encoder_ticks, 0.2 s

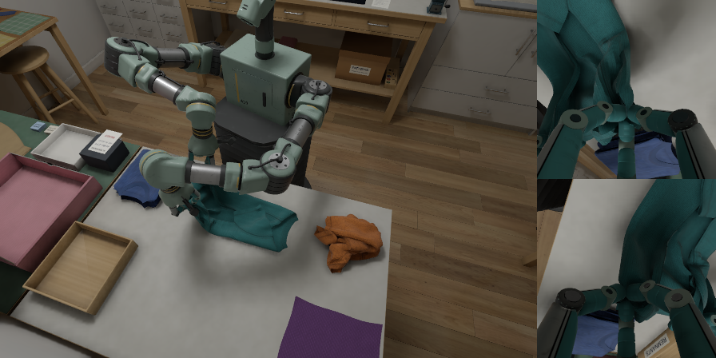R joints 117 11 -103 115 127 -91 112, 408 6 119, 19 -2 -98, 94 28 17, 2, tips 0 -9 143, 7 3 142, -8 5 142. L joints 94 15 -80 71 -123 125 30, 545 45 119, -15 -12 -98, 95 26 -18, 2, tips 0 9 143, 8 -4 143, -7 -4 143. Torso joints 260. Base. Camera 777 506 863, -49 -32 -81, -55 84 0
3376,2178,882,3362,3498,1012,3319,2,0,-9,143,7,3,142,-8,5,142,3122,2218,1137,2857,651,3474,2389,2,0,9,143,8,-4,143,-7,-4,143,260,0,0,2048

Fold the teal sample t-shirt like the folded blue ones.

3410,2124,880,3319,3549,992,3321,22,0,12,128,-20,-12,119,19,-11,119,3123,2261,1163,2889,667,3468,2386,22,0,-12,129,-20,11,119,19,11,119,260,0,0,2048
